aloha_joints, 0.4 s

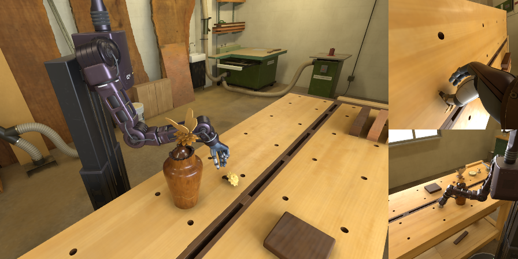R joints 12 3 -1 90 7 -76 -66, 495 -187 55, 16 -50 -85, 54 77 -34, 28, tips 13 19 105, 20 60 105, 5 60 105, -8 34 56, -18 33 50. Torso joints 931. Camera 413 -886 607, -3 88 -47, 100 1 -4
[0.215, 0.056, -0.009, 1.578, 0.120, -1.319, -1.155, 0.35, 0.013, 0.019, 0.105, 0.020, 0.060, 0.105, 0.005, 0.060, 0.105, -0.008, 0.034, 0.056, -0.018, 0.033, 0.050, 0.931]

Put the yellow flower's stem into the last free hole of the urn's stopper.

[0.346, 0.176, -0.083, 1.346, 0.283, -1.300, -1.112, 0.33, 0.013, 0.020, 0.105, 0.020, 0.059, 0.105, 0.005, 0.060, 0.105, -0.008, 0.034, 0.056, -0.018, 0.033, 0.050, 0.930]
